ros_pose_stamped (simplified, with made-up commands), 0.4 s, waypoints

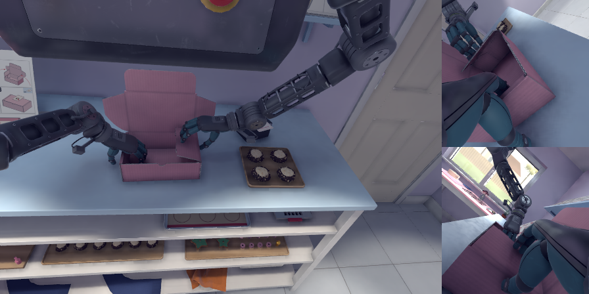R 258 -91 95, 9 53 -85, -5 85 52, 59, tips 15 11 125, 21 86 126, 4 84 125, -12 81 122. L 252 129 20, 22 4 -97, -4 100 4, 71, tips 15 -4 125, 21 -89 125, 4 -89 125, -13 -90 122. Base. Camera -376 -10 624, 74 -21 -64, -16 -98 13
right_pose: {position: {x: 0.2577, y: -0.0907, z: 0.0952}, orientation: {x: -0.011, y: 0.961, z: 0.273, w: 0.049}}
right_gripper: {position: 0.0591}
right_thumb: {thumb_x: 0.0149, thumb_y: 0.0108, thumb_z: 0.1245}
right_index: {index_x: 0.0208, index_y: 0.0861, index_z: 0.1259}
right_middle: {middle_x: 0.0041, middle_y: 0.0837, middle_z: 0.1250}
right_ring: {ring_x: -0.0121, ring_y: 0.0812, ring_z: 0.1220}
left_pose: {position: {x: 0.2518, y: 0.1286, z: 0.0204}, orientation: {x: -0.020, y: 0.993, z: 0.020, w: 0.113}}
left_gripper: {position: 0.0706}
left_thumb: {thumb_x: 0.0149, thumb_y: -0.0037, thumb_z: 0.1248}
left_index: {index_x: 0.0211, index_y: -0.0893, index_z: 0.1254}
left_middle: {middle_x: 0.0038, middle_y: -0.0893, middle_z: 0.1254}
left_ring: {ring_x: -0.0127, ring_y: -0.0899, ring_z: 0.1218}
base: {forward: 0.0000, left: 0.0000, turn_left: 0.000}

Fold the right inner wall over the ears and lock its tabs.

right_pose: {position: {x: 0.2550, y: -0.0874, z: 0.0730}, orientation: {x: -0.009, y: 0.980, z: 0.193, w: 0.050}}
right_gripper: {position: 0.0413}
right_thumb: {thumb_x: 0.0158, thumb_y: 0.0173, thumb_z: 0.1245}
right_index: {index_x: 0.0208, index_y: 0.0823, index_z: 0.1258}
right_middle: {middle_x: 0.0041, middle_y: 0.0825, middle_z: 0.1250}
right_ring: {ring_x: -0.0121, ring_y: 0.0804, ring_z: 0.1220}
left_pose: {position: {x: 0.2512, y: 0.1291, z: 0.0174}, orientation: {x: -0.019, y: 0.993, z: 0.026, w: 0.114}}
left_gripper: {position: 0.0709}
left_thumb: {thumb_x: 0.0150, thumb_y: -0.0037, thumb_z: 0.1248}
left_index: {index_x: 0.0211, index_y: -0.0913, index_z: 0.1254}
left_middle: {middle_x: 0.0038, middle_y: -0.0895, middle_z: 0.1254}
left_ring: {ring_x: -0.0127, ring_y: -0.0901, ring_z: 0.1218}
base: {forward: -0.0001, left: -0.0002, turn_left: 0.000}
